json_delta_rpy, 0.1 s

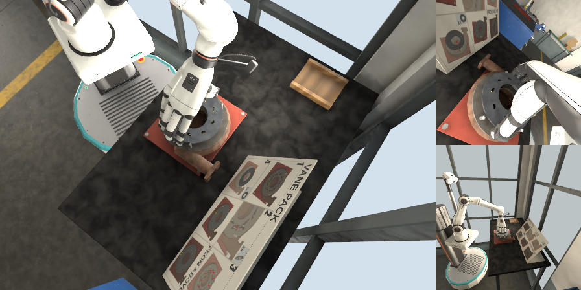R 577 145 72, -2 0 -100, 38 -92 0, 136, tips 21 -24 169, 30 162 169, 6 163 169, -18 158 168, -40 152 142. Base. Camera 917 5 881, -27 17 -95, 54 84 0

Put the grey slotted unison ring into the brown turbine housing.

{"arm": {"position": {"x": 0.1, "y": 0.2, "z": -2.1}}}
